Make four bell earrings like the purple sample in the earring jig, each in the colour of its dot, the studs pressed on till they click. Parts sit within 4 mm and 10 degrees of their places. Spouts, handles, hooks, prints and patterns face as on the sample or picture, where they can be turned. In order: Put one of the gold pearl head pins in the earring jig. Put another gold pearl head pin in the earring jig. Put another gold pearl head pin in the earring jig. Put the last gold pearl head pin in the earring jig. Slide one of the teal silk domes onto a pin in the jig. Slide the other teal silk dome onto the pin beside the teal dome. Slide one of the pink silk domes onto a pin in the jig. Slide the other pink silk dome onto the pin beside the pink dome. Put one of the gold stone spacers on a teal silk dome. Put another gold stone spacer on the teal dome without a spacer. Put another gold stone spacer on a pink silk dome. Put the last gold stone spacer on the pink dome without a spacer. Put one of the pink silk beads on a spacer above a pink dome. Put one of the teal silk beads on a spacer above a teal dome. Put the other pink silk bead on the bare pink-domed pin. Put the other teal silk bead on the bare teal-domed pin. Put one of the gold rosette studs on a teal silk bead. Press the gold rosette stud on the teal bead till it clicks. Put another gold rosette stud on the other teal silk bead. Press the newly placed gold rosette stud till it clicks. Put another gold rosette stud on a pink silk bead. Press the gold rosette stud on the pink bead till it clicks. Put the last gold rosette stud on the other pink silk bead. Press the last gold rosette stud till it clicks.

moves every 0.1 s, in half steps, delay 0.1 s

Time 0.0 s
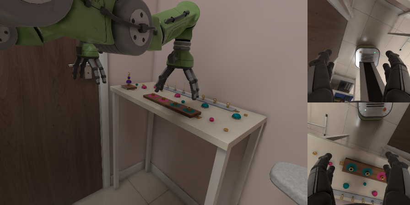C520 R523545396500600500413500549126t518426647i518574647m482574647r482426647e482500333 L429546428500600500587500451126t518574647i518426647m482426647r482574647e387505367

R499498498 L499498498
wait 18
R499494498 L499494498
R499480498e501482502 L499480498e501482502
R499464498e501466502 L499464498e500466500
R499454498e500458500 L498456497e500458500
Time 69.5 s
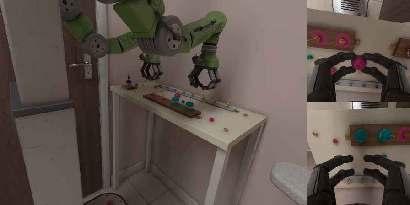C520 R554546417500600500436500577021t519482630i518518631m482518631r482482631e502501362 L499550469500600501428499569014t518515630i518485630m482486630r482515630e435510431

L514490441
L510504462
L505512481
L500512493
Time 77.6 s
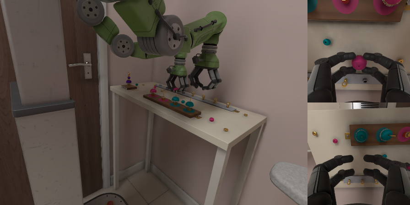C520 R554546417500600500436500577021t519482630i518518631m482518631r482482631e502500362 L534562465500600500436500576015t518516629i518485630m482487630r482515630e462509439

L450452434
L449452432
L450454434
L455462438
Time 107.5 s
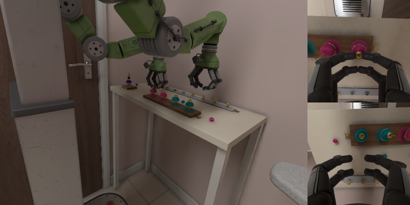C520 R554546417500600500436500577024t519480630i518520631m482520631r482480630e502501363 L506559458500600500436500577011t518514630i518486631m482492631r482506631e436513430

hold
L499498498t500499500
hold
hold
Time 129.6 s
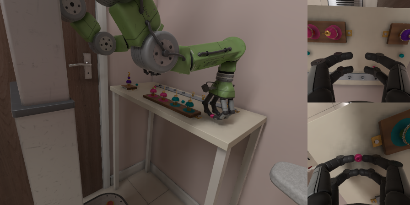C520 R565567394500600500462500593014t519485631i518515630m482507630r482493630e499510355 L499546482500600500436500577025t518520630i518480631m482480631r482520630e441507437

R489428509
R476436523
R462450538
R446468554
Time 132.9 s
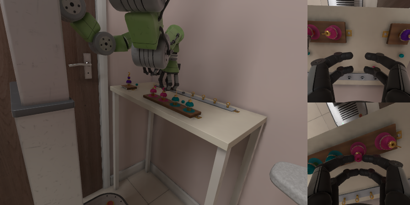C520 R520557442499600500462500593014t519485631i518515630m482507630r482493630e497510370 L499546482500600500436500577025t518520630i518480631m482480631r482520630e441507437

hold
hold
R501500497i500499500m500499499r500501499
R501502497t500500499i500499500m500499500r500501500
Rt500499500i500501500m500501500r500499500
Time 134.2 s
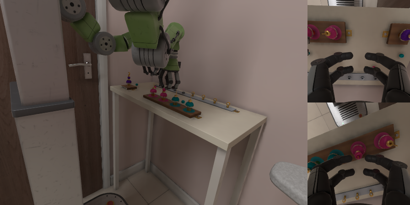C520 R520553442500600500462499593026t519479631i518521631m482518630r482481631e497509370 L499546482500600500436500577025t518520630i518480631m482480631r482520630e441507437

R527484503499490498500
R543512507500484500500
R556538509500480500500
R563550510500478500500
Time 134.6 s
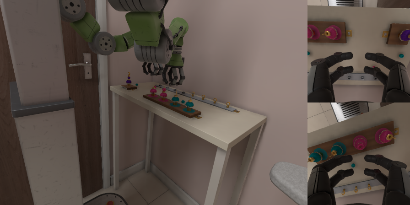C520 R526551443500600500456500590025t519480631i518520631m482520631r482480631e499507373 L499546482500600500436500577025t518520630i518480631m482480631r482520630e441507437

R564554511502476499500
R559552510502478499500
R550544506502482499500
R534530503502486499500
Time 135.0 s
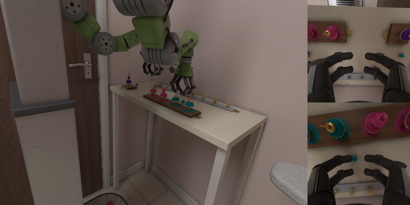C520 R539562446499600499441500581024t519480631i518520631m482520631r482480631e505508377 L499546482500600500436500577025t518520630i518480631m482480631r482520630e441508437

R522518501502492499500
R510508501502496499500
R502502499
hold
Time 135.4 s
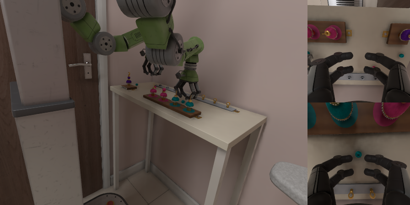C520 R545567446499600500436500577024t519480631i518520631m482520631r482480631e507508379 L499546482500600500436500577025t518520630i518480631m482480631r482520630e441507437

hold
R499508498
R502518499
R501524497
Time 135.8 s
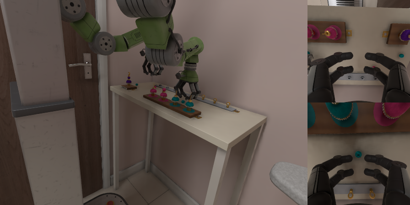C520 R545568446500600500436500576024t519480631i518520631m482520631r482480631e507509379 L499546482500600500436500577025t518520630i518480631m482480631r482520630e441507437

R501524497t500504500i500497500m500497500r500503500
R499516498t500506500i500495500m500495500r500505500
R499510498i500495500r500505500
Rt500504500i500495500m500495500r500505500
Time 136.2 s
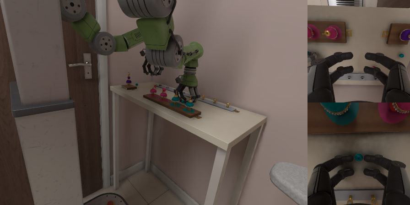C520 R545572446499600500436500577019t519483631i518518631m482518631r482482631e507510379 L499546482500600500436500577025t518520630i518480631m482480631r482520630e441507437

Rt500498500i500499500m500495500r500505500
R498502497i500501500m500495500r500505500
Ri500501500m500495500r500505500
Rm500495500r500505500
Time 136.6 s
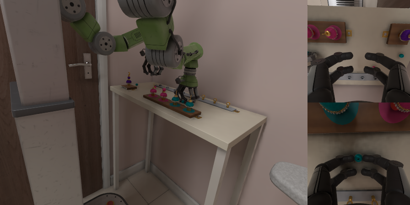C520 R545573446500600500436500577016t519484630i518516631m482512630r482488630e507510379 L499546482500600500436500577025t518520630i518480631m482480631r482520630e441507437

Rm500495500r500505500
Rm500495500r500505500
Rt500502499i500498499m500499499r500501499
Rt500504500i500497499m500498499r500502499
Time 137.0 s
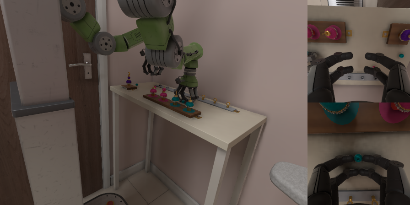C520 R545573446500600500436500577017t519483630i518516630m482507631r482493630e507510379 L499546482500600500436500577025t518520630i518480631m482480631r482520630e441507437

Ri500496499
R499500498
R498492497
R498482492t500502499
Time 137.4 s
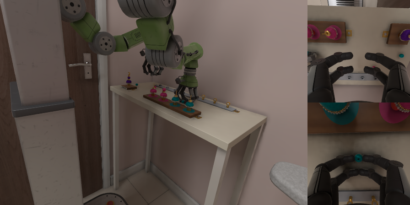C520 R545573446500600500436500577014t519485630i518515630m482507630r482493630e507510379 L499546482500600500436500577025t518520630i518480631m482480631r482520630e441507437

R500466479
R500452463
R498442441
R498438425
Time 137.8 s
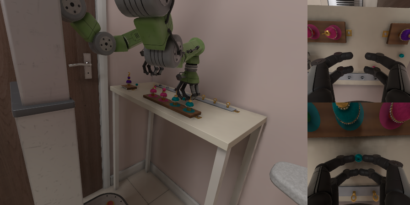C520 R545566442500600501436499577014t519485631i518515631m482507630r482493630e506510375 L499546482500600500436500577025t518520630i518480631m482480631r482520630e441507437

R497436416
R497438416
R499446419497500499500
R499456427
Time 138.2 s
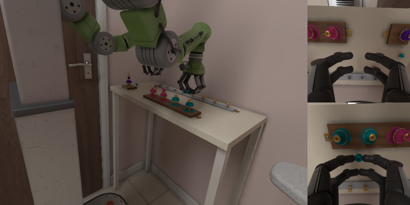C520 R545553426500600501436499577014t519485630i518515631m482507630r482493630e501508364 L499546482500600500436500577025t518520630i518480631m482480631r482520630e441507437

R497474444
R499492462
R500506479
R499512491
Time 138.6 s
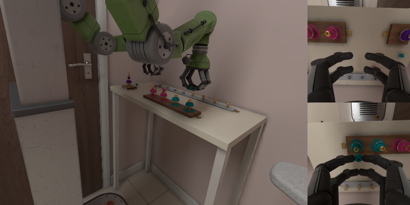C520 R544547413500600501436500577014t519485630i518515631m482507630r482493630e496506357 L499546482500600500436500577025t518520630i518480631m482480631r482520630e441507437

hold
hold
hold
hold
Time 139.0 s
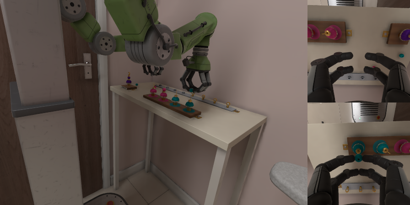C520 R545549413500600500436500577014t519485630i518515631m482507630r482493630e496507356 L499546482500600500436500577025t518520630i518480631m482480631r482520630e441507437

hold
R499506498
R501512497
R501512497
R499512498
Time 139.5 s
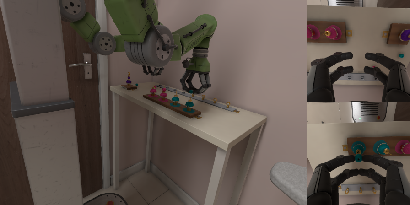C520 R545551412500600500436500577014t519485630i518515631m482507630r482493630e496507356 L499546482500600500436500577025t518520630i518480631m482480631r482520630e441507437

R497512499
R499514498
R499518498
R499520498
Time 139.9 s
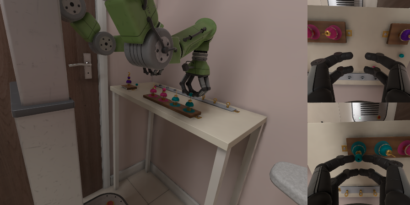C520 R545554412500600500436500577014t519485630i518515631m482507630r482493630e495509356 L499546482500600500436500577025t518520630i518480631m482480631r482520630e441507437

R497518499
R499512498
hold
hold
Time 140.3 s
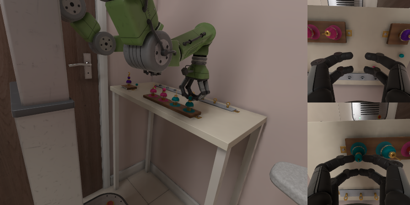C520 R545557412500600500436500577014t519485630i518515631m482507630r482493630e495510355 L499546482500600500436500577025t518520630i518480631m482480631r482520630e441507437

R499500498
hold
Ri500498499
R497500499t500501500i500499500m500499500r500501500
Rt500499500i500501500m500501500r500499500
Rt500498500i500501500m500502500r500498500
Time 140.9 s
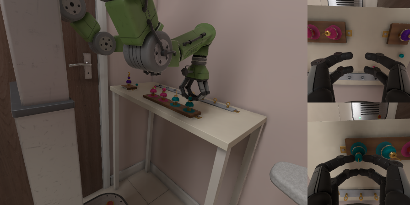C520 R545558412500600500436500577014t519485631i518515631m482507631r482493631e495510355 L499546482500600500436500577025t518520630i518480631m482480631r482520630e441507437

Rt500498500i500502500m500502500r500498500
R499498498t500497500i500503500m500503500r500497500
R499496498t500495500i500506500m500507500r500493500
R499490498m500511500r500489500 L500498504
R499480498t500498500i500502500 L502498511502500499500
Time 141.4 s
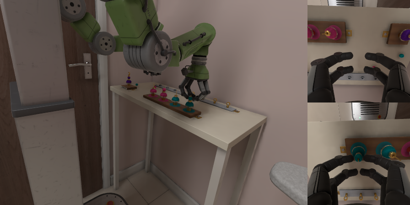C520 R545557412500600500436500577022t519481631i518519631m482511631r482489630e495510355 L499546482500600500436500577025t518520630i518480631m482480631r482520630e441507437

R501466497i500499500 L506506527504500495500
R504454495t500501500 L512518544507500492500
R517454490 L518532563509500488500
R537462483t500502500m500499500 L521546576513500486500
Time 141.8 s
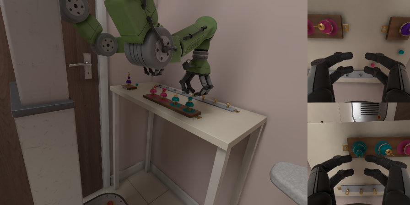C520 R545551412500600500436500577025t519479631i518520631m482520631r482480631e496508356 L501548488503600502436500577025t518520630i518480631m482480631r482520630e443509439

R556478472i500498500r500501500 L522552582514500485500
R569492467 L521552580514500485500
R570500466500500500500 L520546574513500486500
R563502468r500501500 L516540563511500487500
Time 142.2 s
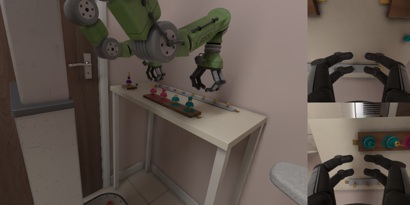C520 R556546407500600500436500577022t519481631i518519631m482519631r482481631e500505358 L506559505513599510436500577025t518520630i518480631m482480631r482520630e445513445

R543502475 L512528544508500491500
R526500485 L506516527508498493500
L502508511
R501498497
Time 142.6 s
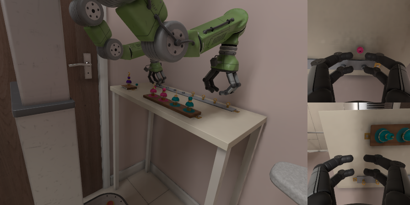C520 R567546402500600500436500577021t519481631i518518631m482519631r482481630e505504360 L510566516519597516436500577025t518520630i518480631m482480631r482520630e447513448

L497498499
hold
hold
hold
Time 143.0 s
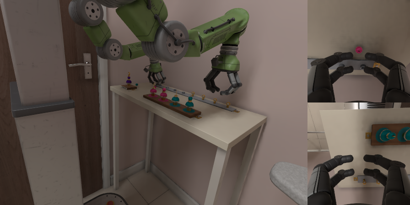C520 R567546402500600500436500577021t519481631i518518631m482519631r482482630e505504360 L509566516520597517435500576025t518520630i518480631m482480631r482520630e446513448

L500508500
L500518500
L499524498
L497524499t500497500i500503500m500503500r500497500
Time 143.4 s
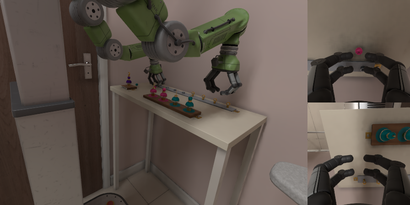C520 R567546402500600500436500577021t519481631i518518631m482519631r482482630e505504360 L510568517519597517435500576025t518520630i518480631m482480631r482520630e447513448

L499516498t500494500i500505500m500505500r500495500
L499510498i500505500m500505500
Li500505500m500505500r500495500
Lt500498500i500505500m500505500r500495500
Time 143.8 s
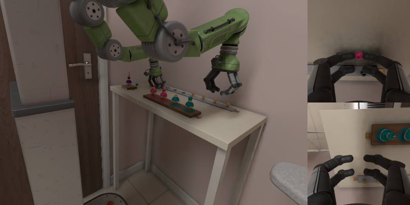C520 R567546402500600500436500577021t519481631i518518631m482519631r482482630e505504360 L510572517520597517435500576015t518515630i518484630m482485631r482516630e446514448

L497504499t500503500i500499500m500505500r500495500
Li500499500m500505500r500495500
Lm500505500r500495500
Lt500501501m500505500r500495500
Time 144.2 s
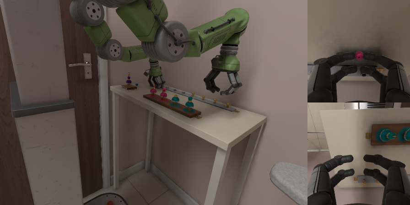C520 R567546402500600500436500577021t519481631i518518631m482519631r482482630e505504360 L510572517520597517435500576016t518517630i518485630m482490631r482510631e447514448

Lm500505500r500495500
Lt500498501i500502500m500502499r500498499
Lt500497500i500503500m500502498r500498498
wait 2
Lt500498500m500502499r500498499
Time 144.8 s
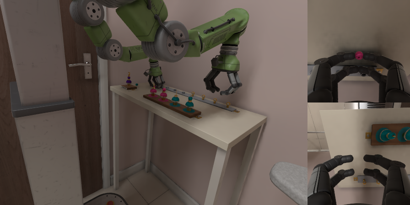C520 R567546402500600500436500577021t519481631i518518631m482519631r482482630e505504360 L510572517519597517435500576014t518515630i518485630m482494630r482507630e447514448

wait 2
L498494497
L497482495
L498466485i500503499
L497456467
L495450443
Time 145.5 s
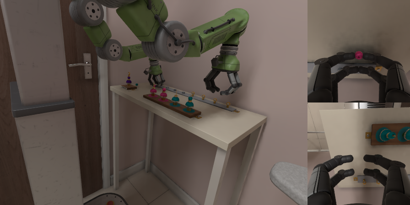C520 R567546402500600500436500577021t519481631i518518631m482519631r482482630e505504360 L510568515520597517435500576014t518515630i518485631m482494630r482507630e446514447

L494452422
L495456408
L494460402
L493462400497502499500
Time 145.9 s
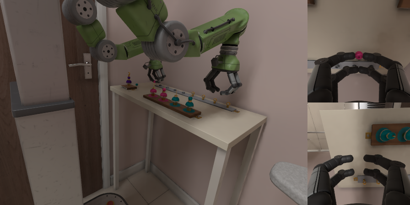C520 R567546402500600500436500577021t519481631i518518631m482519631r482482630e505504360 L509558500520596518435499576013t518515630i518485631m482494630r482507630e441515439

L495464399
L495464399498500501500
L494464402
L493468405
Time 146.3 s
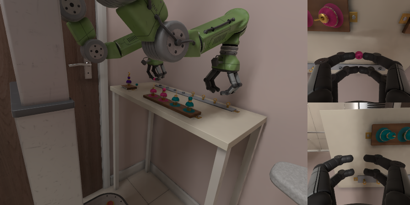C520 R567546402500600500436500577021t519481631i518518631m482519631r482482630e505504360 L508550479520596517436500577013t518515630i518485631m482494630r482507630e433516430

L494476413
L496490433
L498502453
L498510476
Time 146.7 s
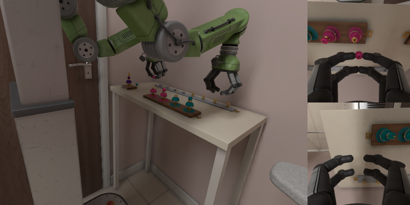C520 R567546402500600500436500577021t519481631i518518631m482519631r482482630e505504360 L506545461520596517436500576013t518515630i518485631m482494630r482507630e427515426

L498512492
L499508498
hold
hold
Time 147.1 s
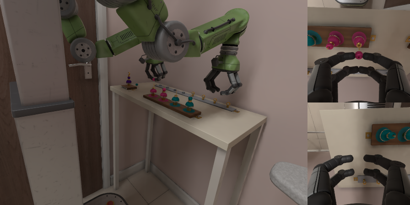C520 R567546402500600500436500577021t519481631i518518631m482519631r482482630e505504360 L506547458520597517436500576013t518515630i518485631m482494630r482507630e426515426

hold
L497506499
L497512499
L497514499
L497512499
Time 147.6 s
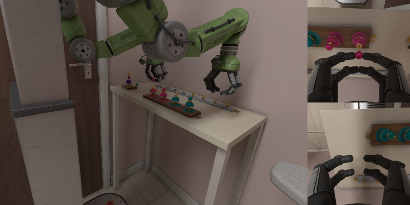C520 R567546402500600500436500577021t519481631i518518631m482519631r482482630e505504360 L506549458520597516436500577013t518515630i518485631m482494630r482507630e426516425

L497512499
L497514499
L497518499
L497520499
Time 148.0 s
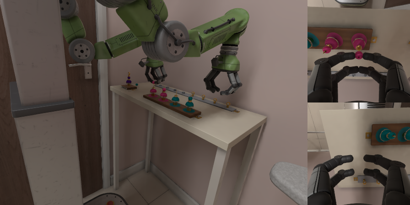C520 R567546402500600500436500577021t519481631i518518631m482519631r482482630e505504360 L506552458520597516436500577013t518515630i518485631m482494630r482507630e425516425

L499516498
L499512498
L497508499
hold
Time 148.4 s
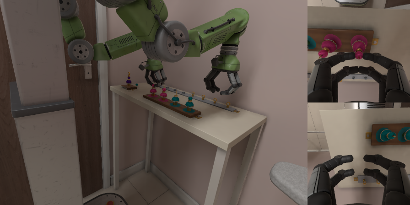C520 R567546402500600500436500577021t519481631i518518631m482519631r482482630e505504360 L506556458520597516436500576013t518515630i518485631m482494630r482507630e424517425

hold
L499498498
hold
hold
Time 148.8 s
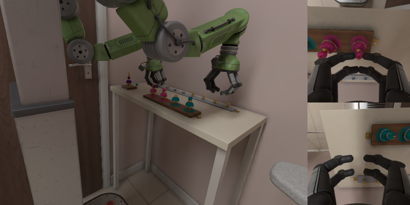C520 R567546402500600500436500577021t519481631i518518631m482519631r482482630e505504360 L506556458520597516436500577013t518515630i518485631m482494630r482507630e423517425

Re496484498 Lt500499499i500502499m500501499r500499499e495490499
L497500499t500501500i500501500m500501500r500499500
Li500499500m500499500r500501500
Lt500502500i500498500m500498500r500502500
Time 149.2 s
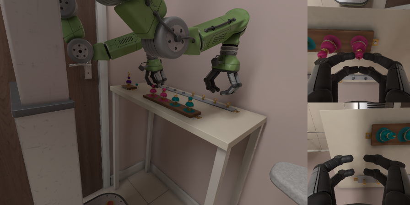C520 R567546402500600500436500577021t519481631i518518631m482519631r482482630e505502360 L506556458520597516436500577014t518516631i518485631m482493630r482507630e423516425

L500498500t500502500i500497500m500497500r500503500
L500494500t500503500i500497500m500497500r500503500
L499488498t500505500i500494500m500489500r500511500
L497480499t500503500i500496500
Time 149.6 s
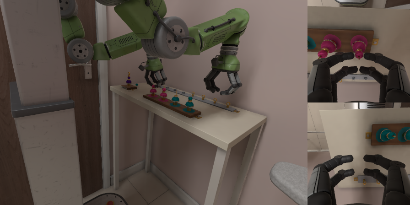C520 R567546402500600500436500577021t519481631i518518631m482519631r482482630e505502360 L506555458520597516436500577020t518518631i518482631m482490630r482510630e423516425

L496464505t500501500i500499500m500492500
L493454511m500496500
L486464527498500504500
L478480550496500505500
